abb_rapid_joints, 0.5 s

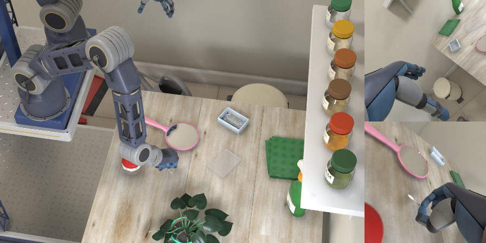R joints 15 47 -17 120 96 46 -155, 620 -250 21, 0 0 -100, 76 65 0, 0, tips 15 32 90, 16 44 91, 5 37 55, -9 35 49. L joints -3 -18 -9 142 3 19 -8, 515 152 304, 0 0 -100, -100 0 0, 81, tips 13 10 103, 18 -89 104, 3 -89 105, -11 -90 102. Torso joints 506. Camera 864 -1285 1654, -11 60 -80, 99 17 -1
T_ROB_R: MoveAbsJ [14.8,47.2,-17.2,120.4,95.8,45.9,-155.5], vmax, fine, tool0;
T_ROB_R: g_MoveTo 0.0;
T_ROB_R: Set_thumb [14.7,32.1,89.7];
T_ROB_R: Set_index [15.9,44.0,91.1];
T_ROB_R: Set_middle [5.3,36.6,54.7];
T_ROB_R: Set_ring [-8.5,34.7,48.9];
T_ROB_L: MoveAbsJ [-3.4,-18.2,-9.1,141.8,2.6,19.4,-8.4], vmax, fine, tool0;
T_ROB_L: g_MoveTo 80.6;
T_ROB_L: Set_thumb [12.6,10.3,103.3];
T_ROB_L: Set_index [17.8,-89.0,104.3];
T_ROB_L: Set_middle [3.4,-89.5,105.3];
T_ROB_L: Set_ring [-10.6,-90.1,102.1];
Set_torso [505.7];

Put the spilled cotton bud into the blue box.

T_ROB_R: MoveAbsJ [9.3,40.8,-17.4,116.4,82.8,45.6,-138.2], vmax, fine, tool0;
T_ROB_R: g_MoveTo 0.6;
T_ROB_R: Set_thumb [14.6,34.2,88.8];
T_ROB_R: Set_index [16.9,41.4,89.9];
T_ROB_R: Set_middle [5.3,36.6,55.3];
T_ROB_R: Set_ring [-8.5,34.2,49.5];
